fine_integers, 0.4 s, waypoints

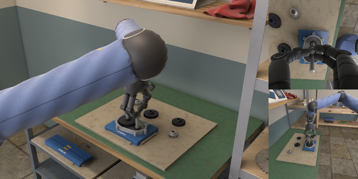R 738 -498 968, 0 0 -100, -95 30 0, 9, tips 0 -20 159, 15 12 161, -15 12 161. Base. Camera -302 -960 1659, 81 37 -45, 41 -91 -1
73827,-49817,96801,-18565,25292,-13,926,0,-1991,15889,1517,1156,16065,-1517,1215,16090,0,0,0

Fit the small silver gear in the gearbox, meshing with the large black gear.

73810,-49817,93668,-18559,25291,-15,0,0,-1484,15681,1517,686,15783,-1517,640,15806,0,-4,-2
